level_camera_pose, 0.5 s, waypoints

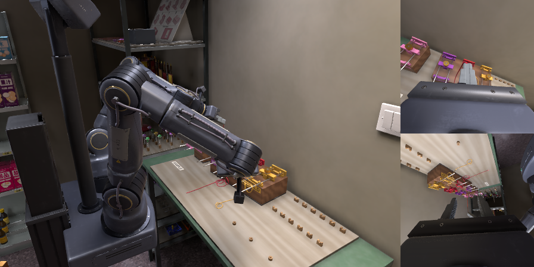R 92 440 763, -2 62 79, -100 1 -4, 50. L 87 403 1133, 72 53 44, 64 -26 -72, 0. Base. Camera 1522, -1 37 93, 100 2 0
R523610441498562579400501496050 L522601533572553544564474428000 B500500500

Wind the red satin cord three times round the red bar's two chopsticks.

L522636528567558547569475432000
